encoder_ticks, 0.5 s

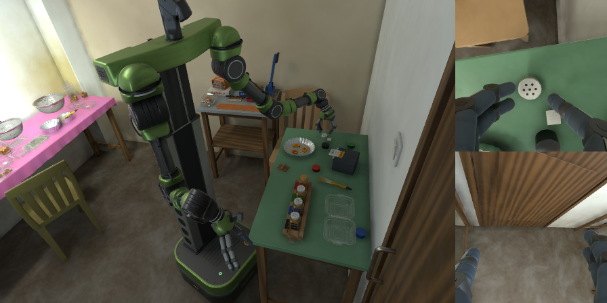R joints 20 0 129 37 -112 51, 524 -298 242, 69 -13 -72, 27 -87 41, 126, tips 0 -75 146, 12 74 147, -12 74 147. L joints 72 32 56 37 -73 108, 327 770 42, -1 0 -100, 99 12 -1, 40, tips 0 30 146, 12 -28 147, -12 -28 147. Torso joints 657. Base. Camera 918 -687 1091, -57 56 -61, 76 64 -11
2275,2051,3516,2468,769,2631,126,0,-75,146,12,74,147,-12,74,147,2866,2407,2687,2474,1221,3279,40,0,30,146,12,-28,147,-12,-28,147,657,0,0,2048

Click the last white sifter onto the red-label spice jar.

2275,2051,3516,2467,769,2632,126,0,-75,146,12,74,147,-12,74,147,2866,2418,2615,2483,1271,3239,40,0,30,146,12,-28,147,-12,-28,147,657,0,0,2048
